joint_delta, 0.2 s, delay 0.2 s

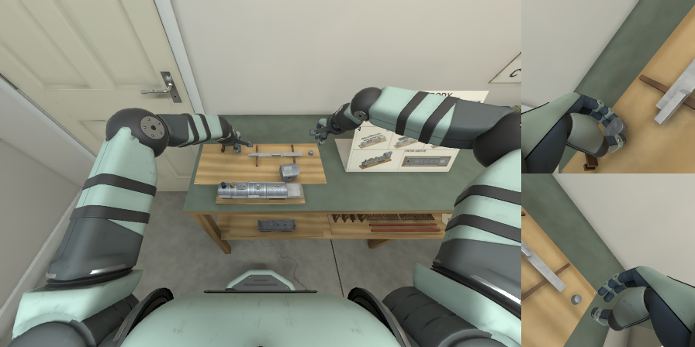R joints 121 36 53 92 50 7 -35, 608 -223 983, 0 -1 -100, 100 0 0, 18, tips 12 24 104, 20 55 106, 5 54 105, -8 34 55. L joints 109 3 30 69 26 -1 -15, 662 102 877, -1 0 -100, -100 4 1, 18, tips 13 -23 104, 20 -54 106, 5 -54 106, -8 -34 52. Torso joints 732. Base. Head 0 55. Camera 128 -1 1454, 57 0 -82, 0 -100 0

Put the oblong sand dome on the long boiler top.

R500500500501500500500499t500501500i500500500m500501500r500500500 L507501501504502496500486t501488497i499506499m500507498r500499497 B500500500
